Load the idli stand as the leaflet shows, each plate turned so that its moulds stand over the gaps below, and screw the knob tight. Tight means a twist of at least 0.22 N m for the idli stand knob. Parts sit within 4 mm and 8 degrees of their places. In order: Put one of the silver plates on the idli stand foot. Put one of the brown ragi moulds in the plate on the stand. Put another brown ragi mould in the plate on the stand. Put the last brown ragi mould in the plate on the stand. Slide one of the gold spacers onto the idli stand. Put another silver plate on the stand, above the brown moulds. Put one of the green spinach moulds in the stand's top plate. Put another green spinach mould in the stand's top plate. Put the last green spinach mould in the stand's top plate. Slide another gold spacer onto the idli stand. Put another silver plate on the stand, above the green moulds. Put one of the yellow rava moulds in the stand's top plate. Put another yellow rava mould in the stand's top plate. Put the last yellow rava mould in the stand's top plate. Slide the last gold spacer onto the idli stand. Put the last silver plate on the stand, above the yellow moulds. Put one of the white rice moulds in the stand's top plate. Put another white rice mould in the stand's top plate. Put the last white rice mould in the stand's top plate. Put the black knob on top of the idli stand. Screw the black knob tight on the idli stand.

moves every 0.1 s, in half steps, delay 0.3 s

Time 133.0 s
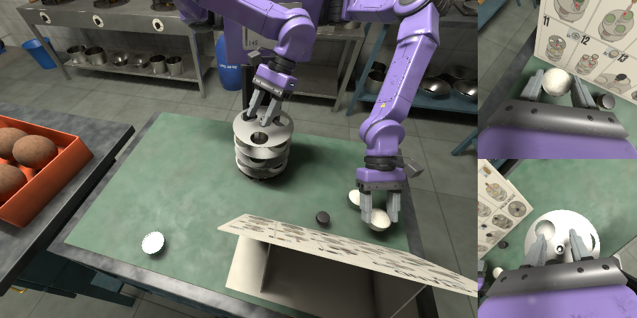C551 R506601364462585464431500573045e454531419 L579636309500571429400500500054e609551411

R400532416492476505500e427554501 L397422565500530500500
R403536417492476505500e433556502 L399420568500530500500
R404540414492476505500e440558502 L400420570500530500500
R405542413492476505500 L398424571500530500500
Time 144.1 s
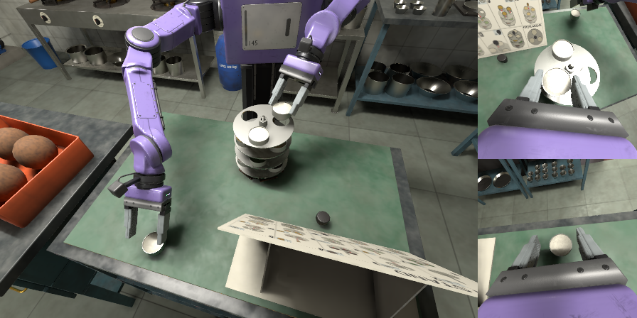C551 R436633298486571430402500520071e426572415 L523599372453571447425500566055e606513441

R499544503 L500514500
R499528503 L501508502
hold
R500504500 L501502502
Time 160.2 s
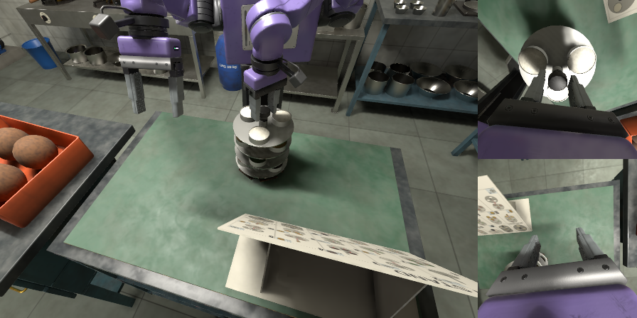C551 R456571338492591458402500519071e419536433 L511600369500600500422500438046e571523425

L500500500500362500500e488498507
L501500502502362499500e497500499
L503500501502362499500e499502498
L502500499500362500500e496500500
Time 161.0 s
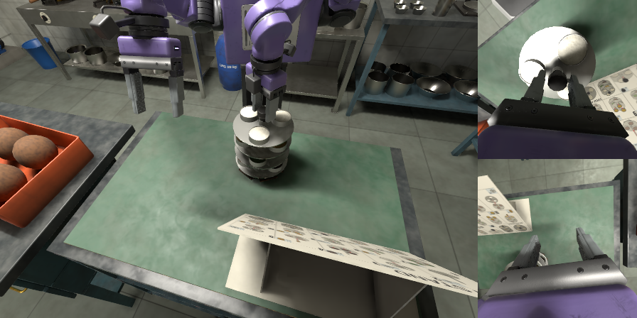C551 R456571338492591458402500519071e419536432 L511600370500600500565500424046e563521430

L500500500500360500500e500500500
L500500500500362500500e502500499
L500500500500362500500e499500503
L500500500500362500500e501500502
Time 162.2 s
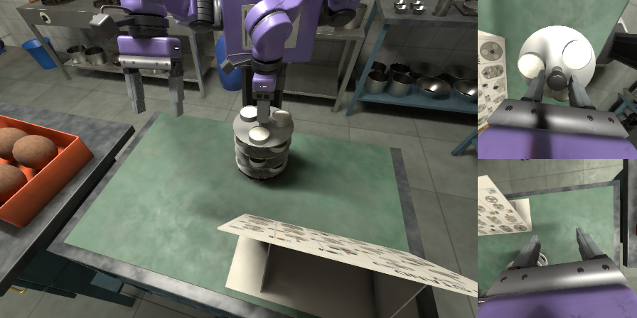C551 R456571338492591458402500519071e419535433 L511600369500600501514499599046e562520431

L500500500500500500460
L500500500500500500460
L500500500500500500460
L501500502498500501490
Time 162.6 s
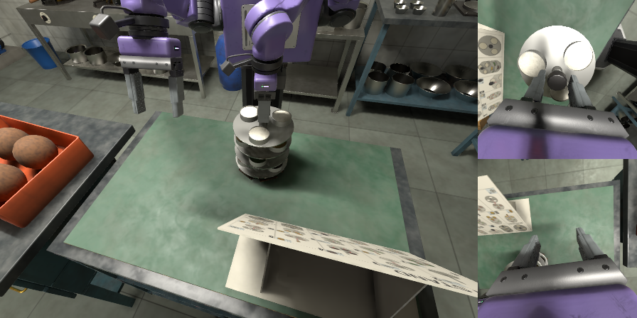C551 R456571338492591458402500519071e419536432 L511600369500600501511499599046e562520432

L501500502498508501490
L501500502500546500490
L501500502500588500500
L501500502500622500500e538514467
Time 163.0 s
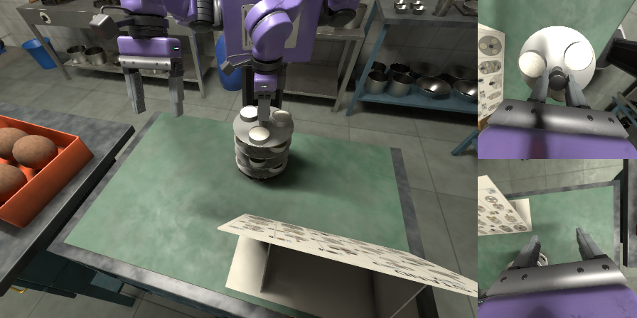C551 R456571338492591458402500519071e419536433 L511600369500600500510500599034e562520432

L501500502500636500500
L501500502500640500500
L501500502500640500500e542526462
L501500502501638502500
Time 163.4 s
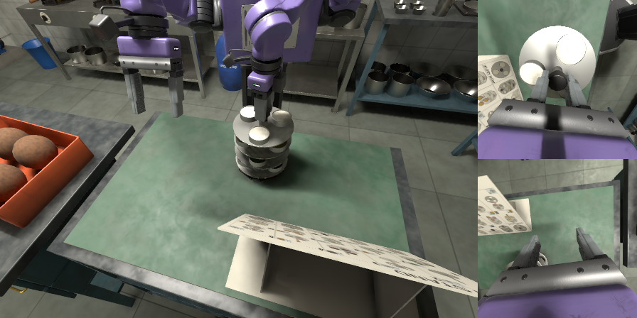C551 R456571338492591458402500519071e419536433 L511600369500600500556500583034e565521429

L501500502501638502500
L501500502503638501500
L501500502500638500500e533536465
L501500502500638500500
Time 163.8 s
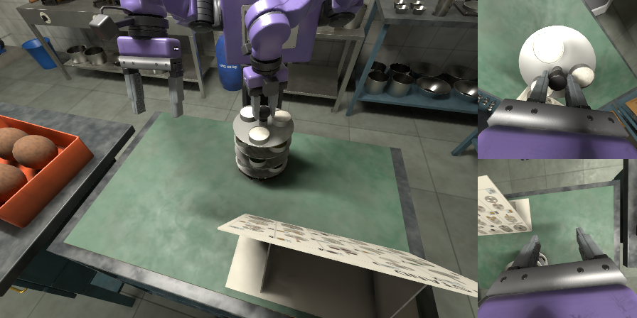C551 R456571338492591458402500519071e419536433 L511600369500600500599500517034e572525423

L501500502500638500500
L501500502500640500500e527544467
L501500502500640500500
L501500502502638499500
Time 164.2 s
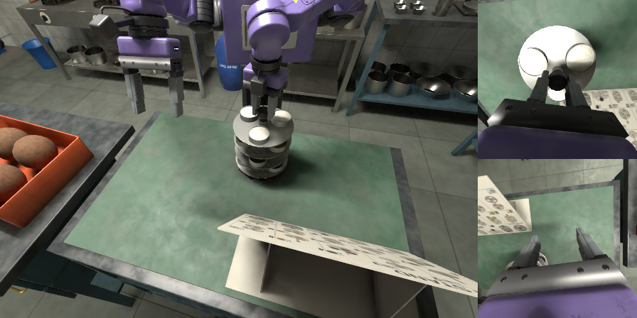C551 R456571338492591458402500519071e419536433 L511600369500600500581500441034e578530418

L501500502500638500500e519546474
L501500502500638500500
L501500502500638500500e517552475
L501500502500638500500
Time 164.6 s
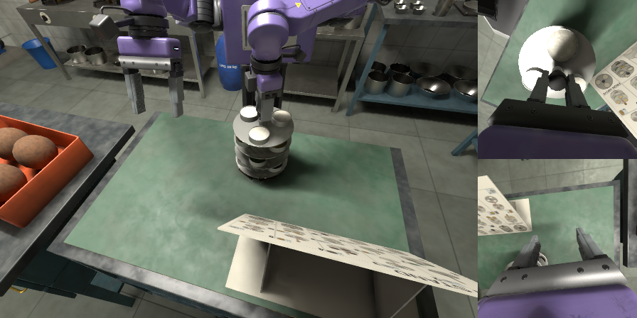C551 R456571338492591458402500519071e419536433 L511600369500600500514500401034e582537413

L501500502500638500500
L501500502500640500500e507550481
L501500502502640499500
L501500502502640499500e502554485
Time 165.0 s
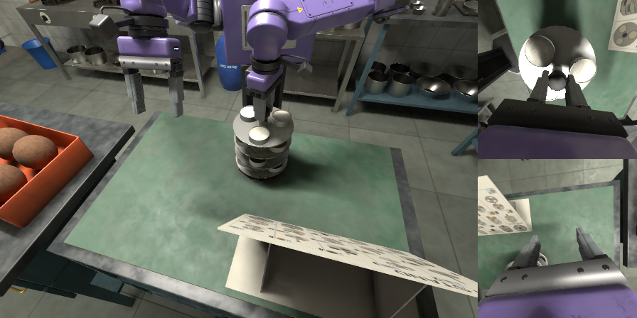C551 R456571338492591458402500519071e419536433 L511600369500600499439500421034e585545410

L501500502502638499500
L501500502500638500500e496554486
L501500502500638500500
L501500502500638500500
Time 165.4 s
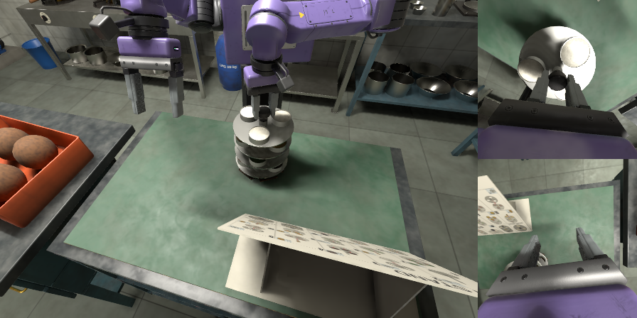C551 R456571338492591458402500519071e419536433 L511600369500600500401500490034e586553407

L501500502500638500500e494550494
L501500502500638500500
L501500502500632500500e485554495
L501500502500594500500
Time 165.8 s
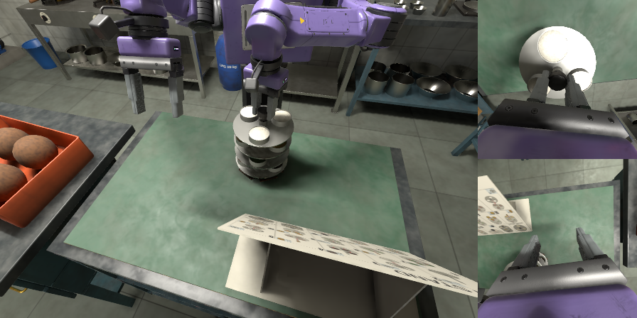C551 R456571338492591458402500519071e419535433 L511600369500600500423500564034e586561405

L501500502500552500500
hold
hold
hold
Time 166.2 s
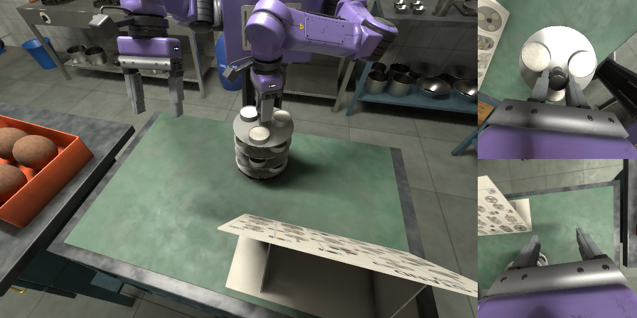C551 R456571338492591458402500519071e419536433 L511600369500600500481500598034e584569404

hold
hold
L501500502500500500512
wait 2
L500500500
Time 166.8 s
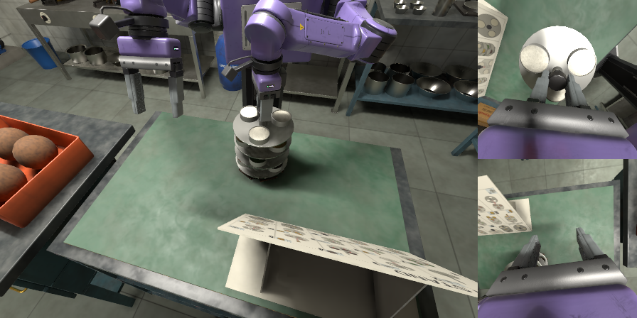C551 R456571338492591458402500519071e419536433 L511600369500600500485500599034e584570404

L500500500502476499500
L498500501500434500500
L500500500500394500500e511460503
L500500500500372500500
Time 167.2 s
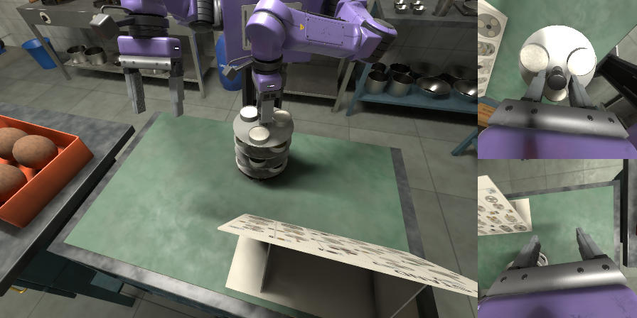C551 R456571338492591458402500519071e419536433 L511600369500600500485500599046e584570404

L502500499500366500500e508454505
L502500499500364500500
L500498500500364500500e505454508
L500498500498364501500
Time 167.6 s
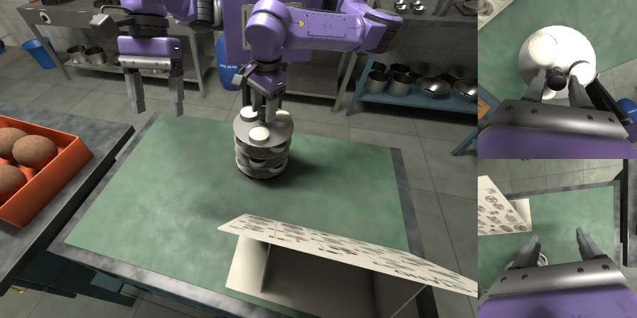C551 R456571338492591458402500519071e419535432 L511600370500600500434500575046e585565404

L500498500500364500500e503454512
L500498500500364500500
L500498500500364500500e497456514
L500500500500366500500
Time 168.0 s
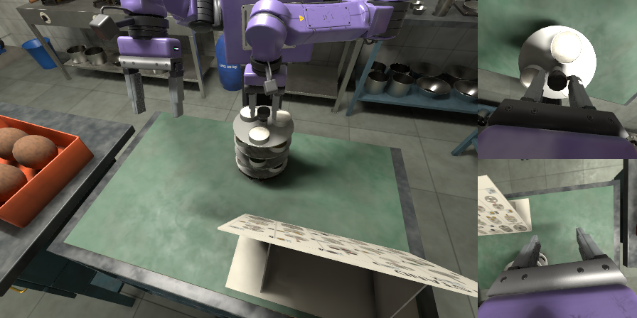C551 R456571338492591458402500519071e419536433 L511600369500600500400500506046e586557406

L500500500500366500500
L501500502500366500500e493454519
L500498500500364500500
L500498500500364500500e488460519
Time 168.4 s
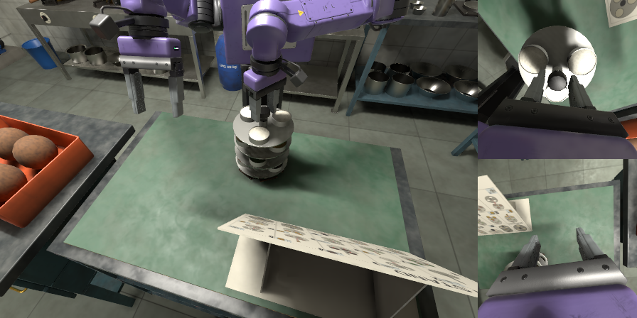C551 R456571338492591458402500519071e419536433 L511600369500600500425500433046e585549408

L500498500500364500500
L500498500500364500500
L501498502500366500500e481458526
L501498502500366500500
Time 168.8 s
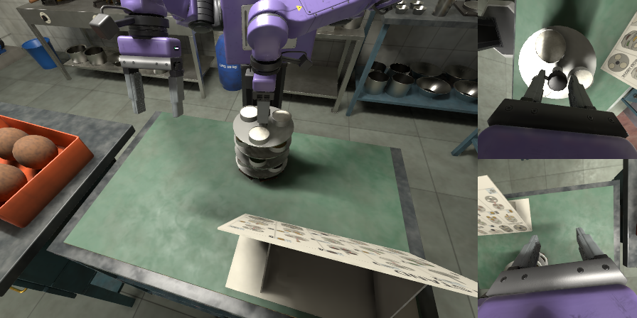C551 R456571338492591458402500519071e419536433 L511600369500600500494500400046e584541411

L501500502500366500500
L502500499500364500500e475464528
L500500500500364500500
L500500500500364500500
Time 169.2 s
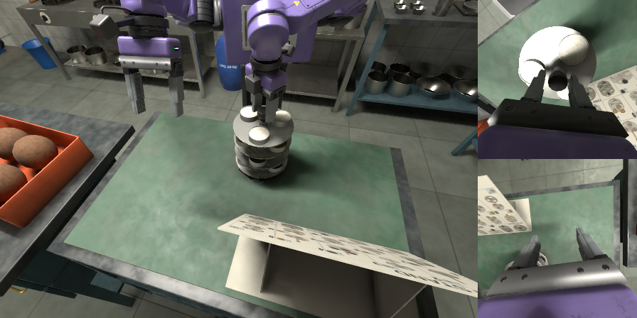C551 R456571338492591458402500519071e419536433 L511600370500600500566500425046e580534415

L500500500500364500500e468470532
L500498500500364500500
L500498500500366500500
L502498499500366500500e464476532
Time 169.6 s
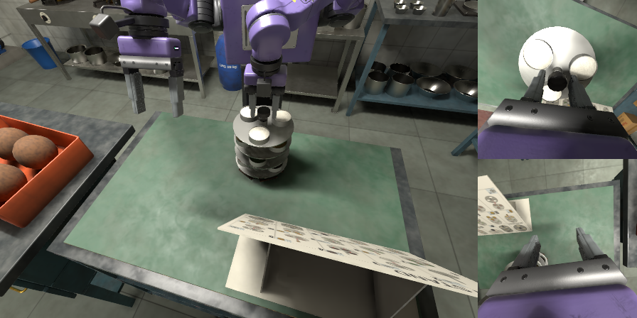C551 R456571338492591458402500519071e419536433 L511600370500600500600500494046e575527420

L500500500500388500500
L500500500500430500500
hold
hold
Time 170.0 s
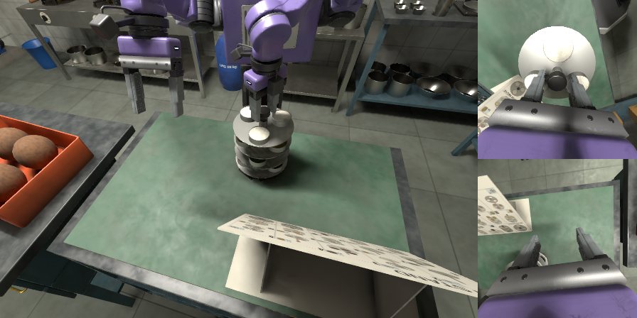C551 R456571338492591458402500519071e419536433 L511600370500600500575500566046e569523426

hold
L500500500500500500500
hold
L500500500500500500460
L501500502500500500460
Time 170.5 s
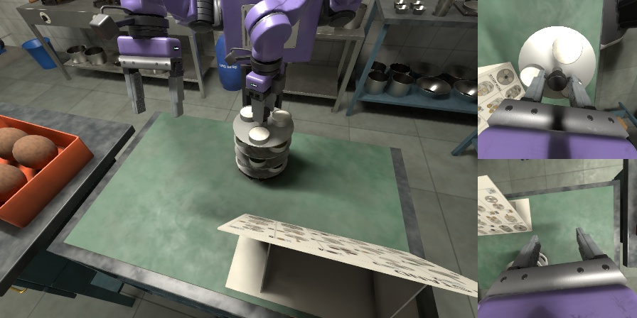C551 R456571338492591458402500519071e419536432 L511600369500600500559500581046e566522428

L503500501500500500460
L501500502500500500490
L501500502500508500490
L501500502500544500490
L501500502500588500500
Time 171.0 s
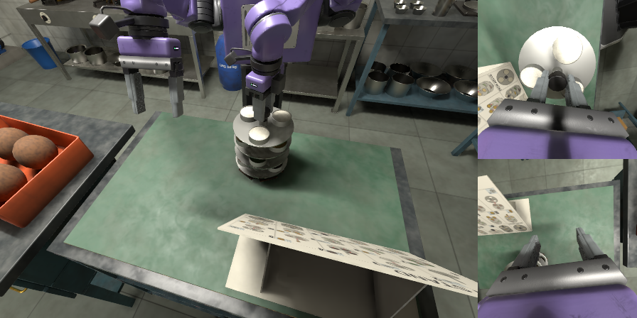C551 R456571338492591458402500519071e419536433 L511600369500600501559500581034e566522428

L501500502500622500500e538522467
L500500500500636500500
L500500500501638502500
L500500500501638502500e539532464
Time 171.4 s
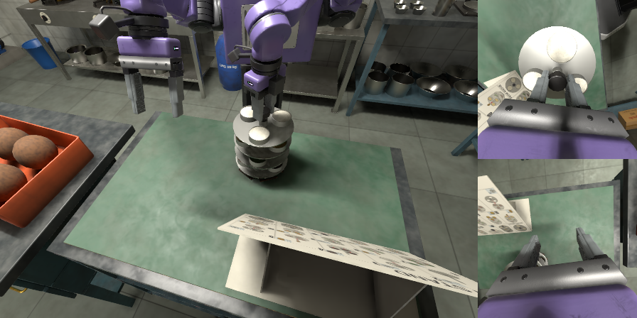C551 R456571338492591458402500519071e419536433 L511600369500600500580500560034e568522427

L500500500500638500500
L500500500500638500500e535538466
L500500500500638500500
L500500500500638500500
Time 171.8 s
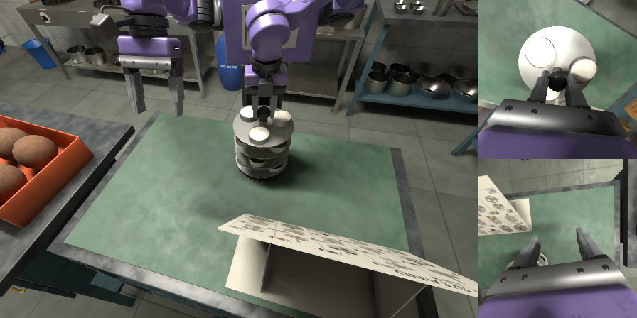C551 R456571338492591458402500519071e419536433 L511600370500600500599500485034e574527421

L500500500500638500500e526544470
L500500500502638499500
L500500500502638499500
L498500501500640500500e517548475
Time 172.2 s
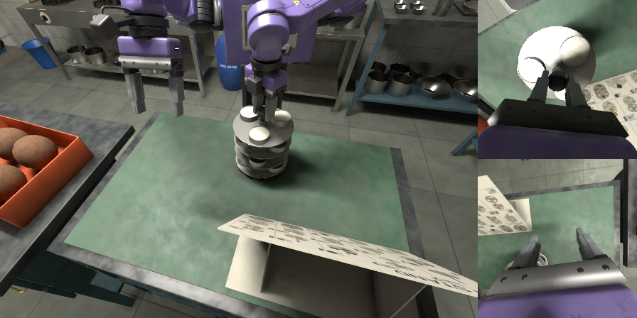C551 R456571338492591458402500519071e419536433 L511600369500600499558499419034e580533416

L498500501501640502500
L498500501503638501500
L499500503503638501500e511550479
L499500503502638499500
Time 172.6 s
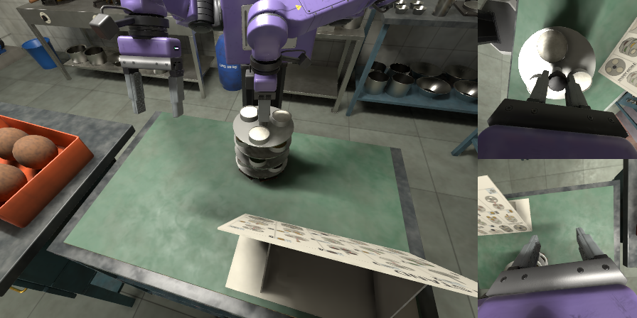C551 R456571338492591458402500519071e419536433 L511600369501600499482499402034e583540412

L499500503502638499500e507556481
L499500503500638500500
L499500503502640499500
L499500503500640500500e497550488
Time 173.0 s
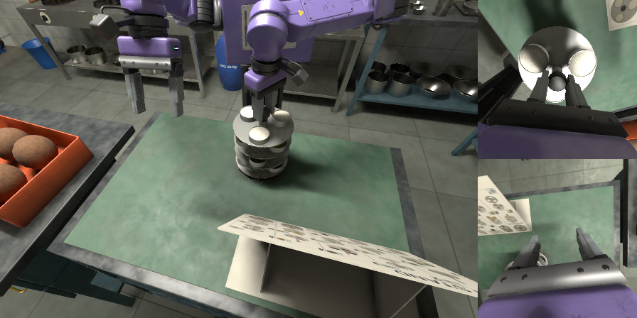C551 R456571338492591458402500519071e419536433 L511600369500600499417500445034e586548408

L499500503502640499500
L499500503500638500500e491554489
L499500503500638500500
L501500502500638500500
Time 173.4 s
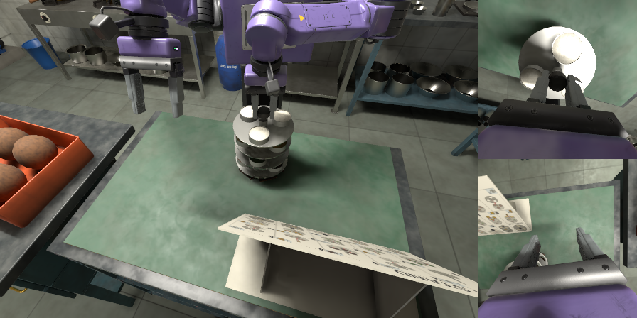C551 R456571338492591458402500519071e419535433 L511600369500600500402500522034e586556406

L501500502500638500500e491550496
L501500502500640500500
L501500502500640500500e485554498
L501500502500632500500
